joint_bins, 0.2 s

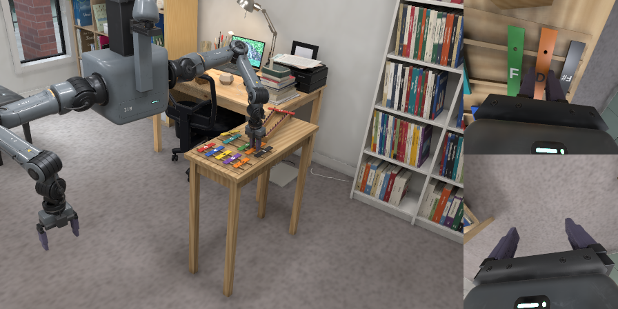R joints -21 87 9 111 -80 -7 110, 333 -507 854, 0 0 -100, 0 100 0, 94. L joints 21 99 -50 119 -65 -13 30, 272 530 825, -2 14 -99, 99 12 0, 24. Torso joints 373. Base. Camera 1458 -890 1808, -60 63 -49, 70 71 6

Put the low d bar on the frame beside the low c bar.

128 128 128 128 128 128 128 255 129 131 129 130 126 130 129 39 128 128 128 128
